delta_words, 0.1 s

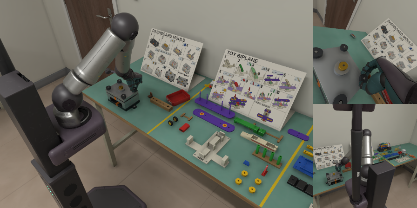R -197 838 1193, 1 100 4, 28 -4 96, 19, tips 15 30 124, 24 63 125, 6 66 125, -10 40 59, -21 40 53. Base. Camera 941, -5 63 78, 100 8 0

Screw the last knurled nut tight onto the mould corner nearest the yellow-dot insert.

R right 1 down 1 away 1 cw 8 close 14t503529489i498488496m499486494r500501499l500501499 B500500500
